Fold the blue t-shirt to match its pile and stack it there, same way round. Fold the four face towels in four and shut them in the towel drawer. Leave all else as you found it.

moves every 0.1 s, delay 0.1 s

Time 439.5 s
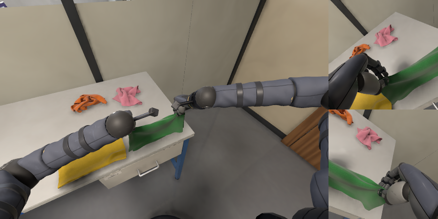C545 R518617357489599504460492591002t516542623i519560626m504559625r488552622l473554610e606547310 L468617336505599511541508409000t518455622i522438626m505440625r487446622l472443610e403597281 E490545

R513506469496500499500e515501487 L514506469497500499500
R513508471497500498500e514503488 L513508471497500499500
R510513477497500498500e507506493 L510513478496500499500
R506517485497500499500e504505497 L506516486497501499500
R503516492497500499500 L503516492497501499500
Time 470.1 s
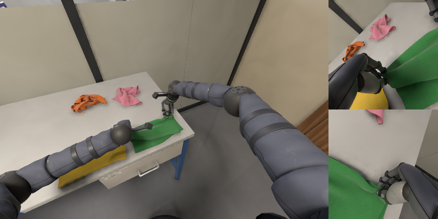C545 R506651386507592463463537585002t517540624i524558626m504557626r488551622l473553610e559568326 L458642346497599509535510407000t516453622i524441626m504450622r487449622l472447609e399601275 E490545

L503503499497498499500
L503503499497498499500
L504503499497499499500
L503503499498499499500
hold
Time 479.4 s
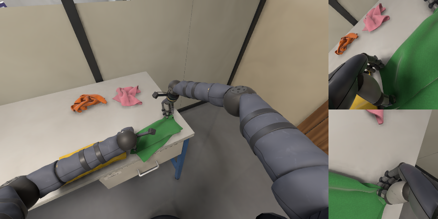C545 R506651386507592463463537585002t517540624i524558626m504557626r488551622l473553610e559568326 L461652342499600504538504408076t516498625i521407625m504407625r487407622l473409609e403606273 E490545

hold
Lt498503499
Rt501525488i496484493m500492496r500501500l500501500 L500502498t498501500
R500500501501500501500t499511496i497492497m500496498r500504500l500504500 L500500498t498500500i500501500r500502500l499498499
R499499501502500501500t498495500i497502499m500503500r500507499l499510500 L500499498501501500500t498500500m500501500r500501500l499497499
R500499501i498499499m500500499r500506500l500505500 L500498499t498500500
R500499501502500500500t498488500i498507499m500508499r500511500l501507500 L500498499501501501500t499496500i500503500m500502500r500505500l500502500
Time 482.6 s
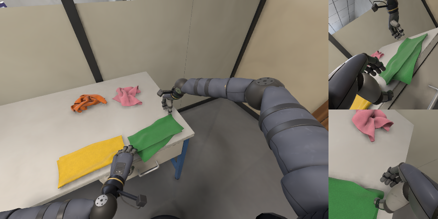C545 R506640388495598482457514589042t515518624i521576625m504576625r487576621l472578609e575560325 L468643313507584554490555417052t515486624i521420625m504419625r488419622l473417610e384604248 E490545

R511479494503498509500e529490491 L502506491512511497500t500495500i500502500m500501500
R513479492503498511500 L501507497511510497500t500498500i500502500m500502500r500502500
R516479489503497513500 L502508500510509497500t500495500i500503500
R518479486502497515500 L504507502510508497500t499500500m500502500l500501500
R519481485501497515500 L504507502508507497500t500496500i500502500m500501500r500501500
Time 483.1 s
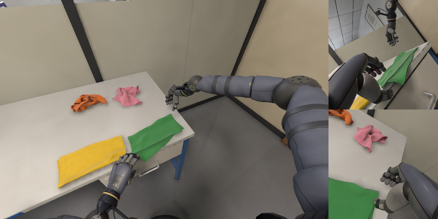C545 R512628385478597488452500588043t515518624i521576625m504576625r487577621l472579609e592556319 L470646309522569569479572434046t515483624i521422625m504422625r488422622l473419610e381603241 E490545

R518483485501496515500 L505507502507507497500t500501500i500501500l500501500
R516486487501496513500 L504506503506505497500
R513488490500497511500 L504505503504503498500
R509491492499497509500 L503504502503502499500
R506494494500498506500 L502503501502502499500
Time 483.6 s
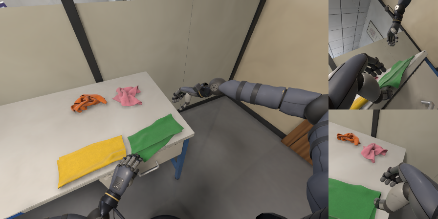C545 R520618378455588488449485585043t515518624i521576625m504576625r487577621l472579609e609562308 L473649311533559574476581446044t515482624i521424625m504423625r488422622l473420610e382605242 E490545

R503497497500499503500
hold
hold
hold
L501504503t500501500i500499500m500499500r500499500l500499500
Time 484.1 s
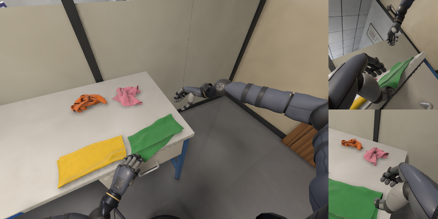C545 R521617376450586486448483584043t515518624i521576625m504576625r487577621l472579609e611564305 L474650311535557574476582448044t515483624i521424625m504423625r488422622l473420610e383605242 E490545

L501508506500499500500t500503500i500497500m500498500r500498500l500498500e505504507
L501509507500498500500
L501509506500498500500t500503500i500497500m500498500r500498500l500498500
L501510506500498500500r500498500
L501509507m500499500
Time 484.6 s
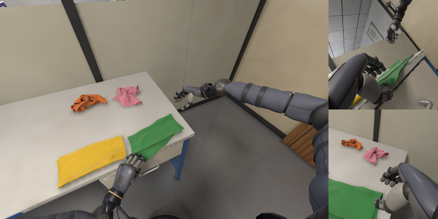C545 R521617376450585486448483584043t515518624i521576625m504576625r487577621l472579609e611564305 L474654313533557575477582447049t515485624i521421625m504421625r488420622l473418610e385607245 E490545

L503506509500499500500
L504503512500498500500
L504502513
L504501513500499500500
L504502513500498500500
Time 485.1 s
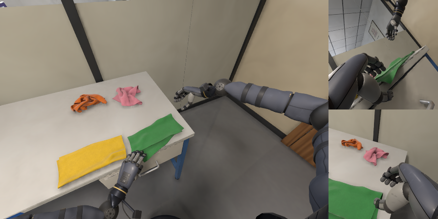C545 R521617376450586486448483584043t515518624i521576625m504576625r487577621l472579609e611564305 L476657319531557576479582447051t515486624i521420625m504420625r488419622l473417610e389610247 E490545

L504502512500498500500t500499500r500502500l500502500
L503500506t501495500i500502500m500501500
L501497501t500496500i500503500m500503500r500503500
L500496498t500494500i500503500m500502500r500503500l500503500
L500496498t501486498i500508499m500504499r500506500l500506500
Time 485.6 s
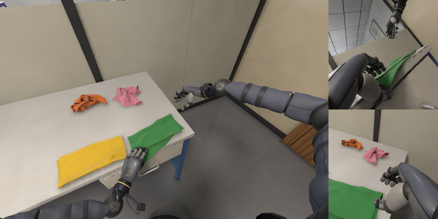C545 R521617376450585486448483584043t515518624i521576625m504576625r487577621l472579609e611564305 L477657324529557577480582446047t515483624i521422625m504421625r488421622l473419610e391612249 E490545

L501497498t500499500i500501500m500501500l500505500
L501497498t500493499i500505500m500504500r500506500l500505500
L500497498t499503501i500502501m500502501r500502500l500501500
L500497499t500499500i500504500m500504500r500503500l500504500
L500497498i500504500m500505500r500502500
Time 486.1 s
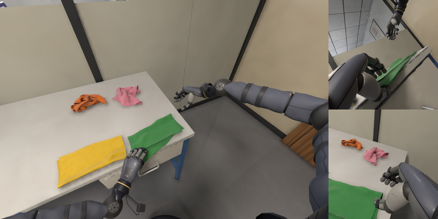C545 R521617376450585486448483584043t515518624i521576625m504576625r487577621l472579609e611564305 L477655323529557577480582446033t515475624i521428625m504426625r488429622l473426610e391611249 E490545

L500498498t500497500i500506500m500505500r500505500l500504500
L500498498i500504500m500505500l500503500
L500498498t500497500i500505500m500505500r500505500l500505500
L500499498t500497500m500505500
L500499498t500497500i500505500m500505500r500505500l500505500
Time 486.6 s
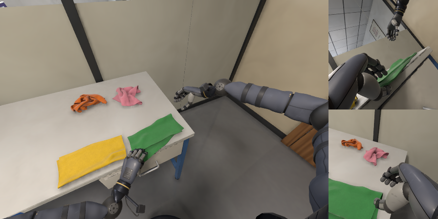C545 R521617376450585486448483584043t515518624i521576625m504576625r487577621l472579609e611564305 L478654322529557577480582446024t515473624i521435625m504433625r488434622l472432610e390611248 E490545

L500498498t500497500m500505500
L499498498t500496500i500505500m500505500r500504500l500504500
L499500498t500496500i500503500m500504500r500503500
Lt500496500i500504500m500504500r500504500l500504500
L500501499t500496500
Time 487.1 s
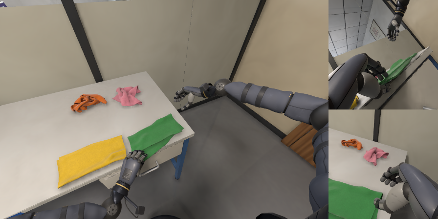C545 R521617376450585486448483584043t515518624i521576625m504576625r487577621l472579609e611564305 L477653321529557577480582446012t515468624i521441626m504441625r488440622l472438610e390611248 E490545

Lt500496500i500506500m500505500r500506500l500506500
L500501499t500496500i500506500m500505500r500506500l500506500
Lt500496500i500506499m500505500r500506500l500507499
Lt499496500i500507498m500505500r500506499l500507499
Lt500494500m500506500r500505499
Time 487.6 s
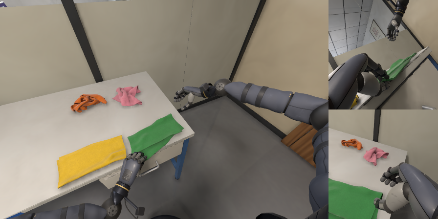C545 R521617376450586486448483584043t515518624i521576625m504576625r487577621l472579609e611564305 L477654320529557577480582446001t515463625i521447626m504447626r488448622l472446610e390611247 E490545

Lt500493500
Lt501488496i499505498m500504498
Lt502475490i498513495m501508496
Lt504465483i497519492m501511494
Lt504464482i498520491m501511494
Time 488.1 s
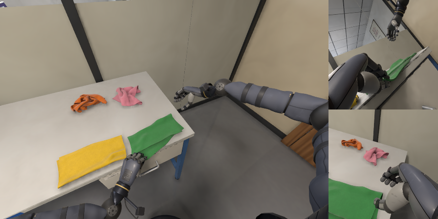C545 R521617376450585486448483584043t515518624i521576625m504576625r487577621l472579609e611564305 L477654320529557577480582446000t515462625i521449626m504450626r488453621l472451609e390611247 E490545

Li497519491
Lt504464482m502510494
hold
hold
L500495500499499501500e499497503
L501489502498498501500
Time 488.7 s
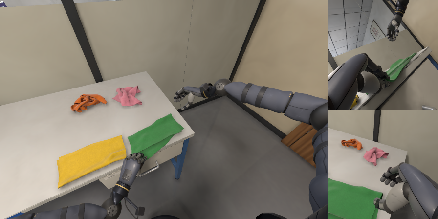C545 R521617376450586486448483584043t515518624i521576625m504576625r487577621l472579609e611564305 L477654320529557577480582446000t515461625i522451625m504451626r488453621l472451609e390611247 E490545

L503483503496496501500
L504479504495495502500
L504472506494494502500
L503467508493494502500e500495511
L503466509493494502500e501493515
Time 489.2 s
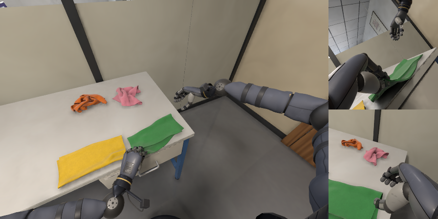C545 R521617376450585486448483584043t515518624i521576625m504576625r487577621l472579609e611564305 L479642323521565573483576437000t515460625i522451625m504451626r488453621l472451609e389609249 E490545

L503466511493494501500e503494517
L502466512493494500500e505494519
L500466512493494500500e505493521
L500467513493495500500e506492522
L500468514494495499500e506490523
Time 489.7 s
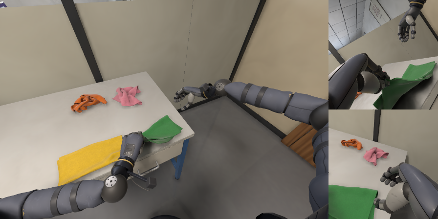C545 R521617376450585486448483584043t515518624i521576625m504576625r487577621l472579609e611564305 L479624329512575565489567426000t515460625i522451625m504451626r488453621l472451609e391606259 E490545

L499467513494495499500
L498467513494496499500
L498467512495497498500
L497466510497496498500
L496465508497496498500e505484520
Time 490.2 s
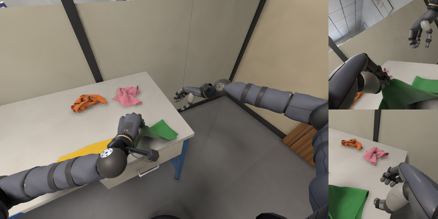C545 R521617376450586486448483584043t515518624i521576625m504576625r487577621l472579609e611565305 L478607336510581558497559419000t515460625i522451625m504451626r488453621l472451609e394600270 E490545

L496466507497497498500e503482519
L496466507498497498500e504483517
L497466507498497498500e505484516
L496466506498497498500e504484515
L496466506498497497500e505483515
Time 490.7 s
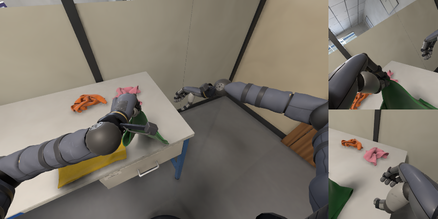C545 R521617376450586486448483584043t515518624i521576625m504576625r487577621l472579609e611565305 L476588340510583555504555416000t515460625i522451625m504451626r488453621l472451609e396591280 E490545

L496465506498498497500e505482514
L495465506499498498500e504481513
L495466505499498498500e504481512
L496466504499498497500e504482511
L495465503499498497500e503481510
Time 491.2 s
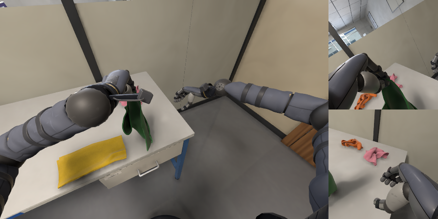C545 R521617376450586486448483584043t515518624i521576625m504576625r487577621l472579609e611565305 L474569342512584553510552415000t515460625i522451625m504451626r488453621l472451609e399581287 E490545

L495465503499499497500
L494466503500499497500
L494467502500499498500
L495470501500499498500
L496475500500500498500
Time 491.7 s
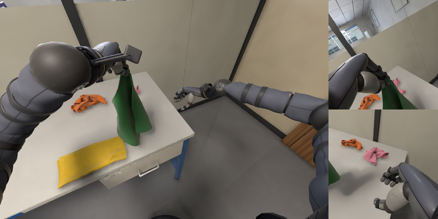C545 R521617376450586486448483584043t515518624i521576625m504576625r487577621l472579609e611565305 L471551344515584552514550415000t515460625i522451625m504451626r488453621l472451609e401571292 E490545

L496482499500500498500
L497487499
hold
L500498500
hold
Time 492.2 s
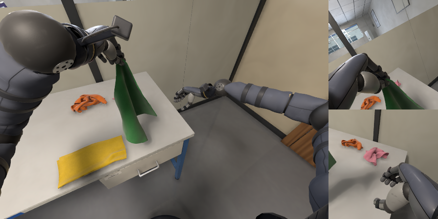C545 R521617376450586486448483584043t515518624i521576625m504576625r487577621l472579609e611565305 L470543344517584552515550415000t515460625i522451625m504451626r488453621l472451609e402566294 E490545

hold
L499500500
E503497
E516484
E533467
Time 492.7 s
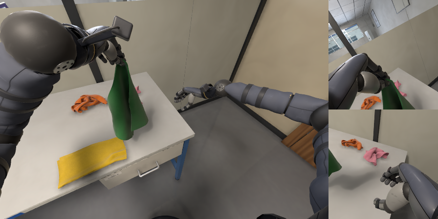C545 R522617376450586487448483584043t515518624i521576625m504576625r487577621l472579609e612565305 L470543344517584552515550415000t515460625i522451625m504451626r488453621l472451609e402566294 E490545

E542458
E534466
hold
hold
hold
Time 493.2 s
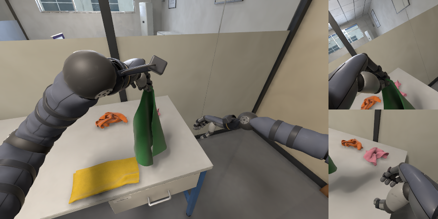C536 R546621369448586495463483591043t515518624i521576625m504576625r487577621l472579609e623568284 L489547346526584549501550413000t515460625i522451625m504451626r488453621l472451609e414570308 E500535

hold
hold
hold
hold
hold
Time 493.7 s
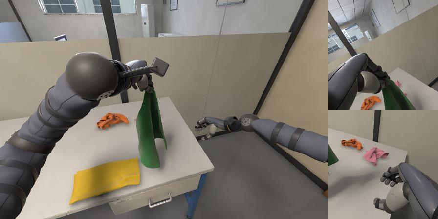C535 R546621369448585495463483591043t515518624i521576625m504576625r487577621l472579609e623568284 L490547346526584548500550413000t515460625i522451625m504451626r488453621l472451609e414570309 E500535

hold
hold
hold
hold
hold
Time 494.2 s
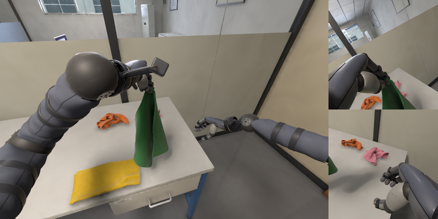C535 R546621369448585495463483591043t515518624i521576625m504576625r487577621l472579609e623568284 L490547346526584548500550413000t515460625i522451625m504451626r488453621l472451609e414570309 E500535

hold
hold
hold
hold
hold
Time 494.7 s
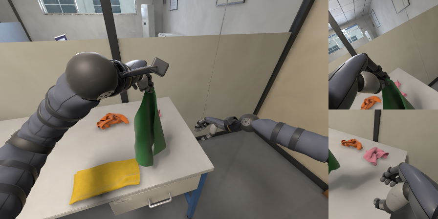C535 R546621369448585495463483591043t515518624i521576625m504576625r487577621l472579609e623568284 L490547346526584548500550413000t515460625i522451625m504451626r488453621l472451609e414570309 E500535

hold
hold
hold
hold
hold
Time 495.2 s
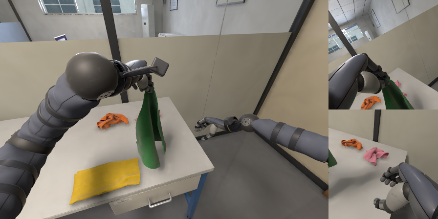C535 R546621369448585495463483591043t515518624i521576625m504576625r487577621l472579609e623568284 L490547346526584548500550413000t515460625i522451625m504451626r488453621l472451609e414570309 E500535

hold
hold
hold
hold
hold
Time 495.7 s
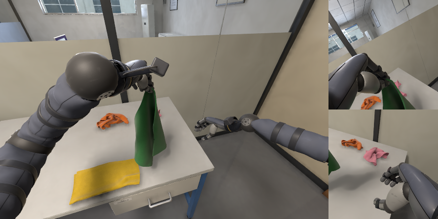C535 R546621369448585495463483591043t515518624i521576625m504576625r487577621l472579609e623568284 L490547346526584548500550413000t515460625i522451625m504451626r488453621l472451609e414570309 E500535

hold
hold
hold
hold
hold
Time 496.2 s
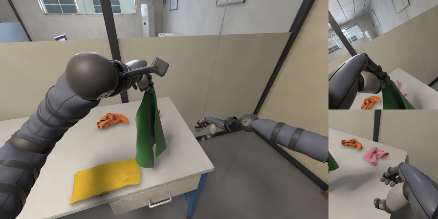C535 R546621369448586495463483591043t515518624i521576625m504576625r487577621l472579609e623568284 L490547346526584548500550413000t515460625i522451625m504451626r488453621l472451609e414570309 E500535

hold
hold
hold
hold
hold
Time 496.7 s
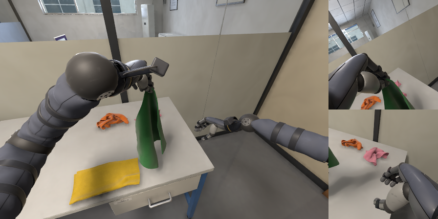C535 R546621369448586495463483591043t515518624i521576625m504576625r487577621l472579609e623568284 L490547346526584548500550413000t515460625i522451625m504451626r488453621l472451609e414570309 E500535

hold
hold
hold
hold
hold
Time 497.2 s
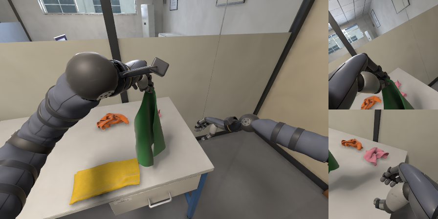C535 R546621369448585495463483591043t515518624i521576625m504576625r487577621l472579609e623568284 L490547346526584548500550413000t515460625i522451625m504451626r488453621l472451609e414570309 E500535

hold
hold
hold
hold
hold
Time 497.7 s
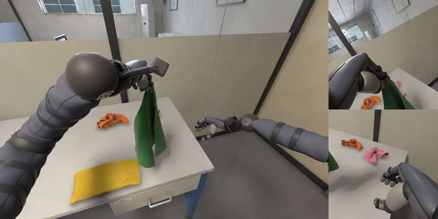C535 R546621369448585495463483591043t515518624i521576625m504576625r487577621l472579609e623568284 L490547346526584548500550413000t515460625i522451625m504451626r488453621l472451609e414570309 E500535

hold
hold
hold
hold
hold
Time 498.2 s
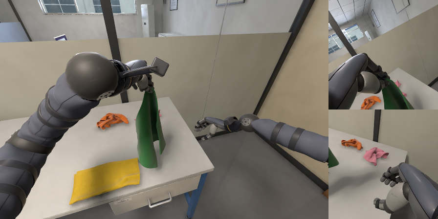C535 R546621369448585495463483591043t515518624i521576625m504576625r487577621l472579609e623568284 L490547346526584548500550413000t515460625i522451625m504451626r488453621l472451609e414570309 E500535

hold
hold
hold
hold
hold
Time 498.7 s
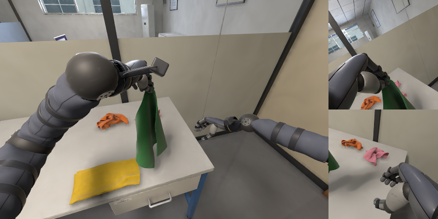C535 R546621369448585495463483591043t515518624i521576625m504576625r487577621l472579609e623568284 L490547346526584548500550413000t515460625i522451625m504451626r488453621l472451609e414570309 E500535

hold
hold
hold
hold
hold
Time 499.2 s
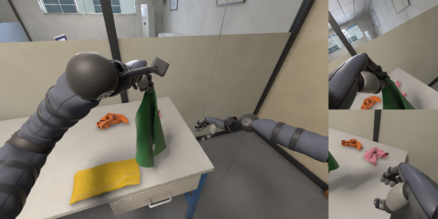C535 R546621369448585495463483591043t515518624i521576625m504576625r487577621l472579609e623568284 L490547346526584548500550413000t515460625i522451625m504451626r488453621l472451609e414570309 E500535

hold
hold
hold
hold
hold
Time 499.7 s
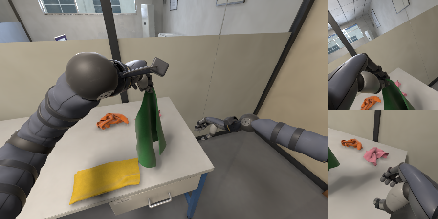C535 R546621369448586495463483591043t515518624i521576625m504576625r487577621l472579609e623568284 L490547346526584548500550413000t515460625i522451625m504451626r488453621l472451609e414570309 E500535

hold
hold
hold
hold
hold
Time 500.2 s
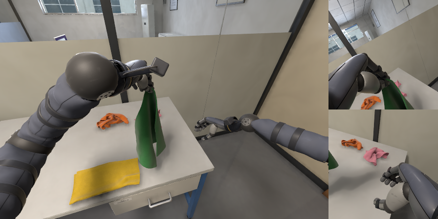C535 R546621369448586495463483591043t515518624i521576625m504576625r487577621l472579609e623568284 L490547346526584548500550413000t515460625i522451625m504451626r488453621l472451609e414570309 E500535

hold
hold
hold
hold
hold
